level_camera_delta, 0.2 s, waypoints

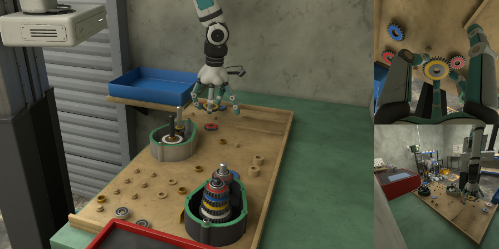R 82 447 1091, -5 100 6, -69 1 -72, 58, tips 0 -37 146, 92 -30 144, 22 31 147, -22 30 147, -95 -31 142. Base. Camera 527, 0 43 90, 100 0 0

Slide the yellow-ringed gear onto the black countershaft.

R460450430496519499485t500508497i499500501m495495498r504493497l502501502 B500499500
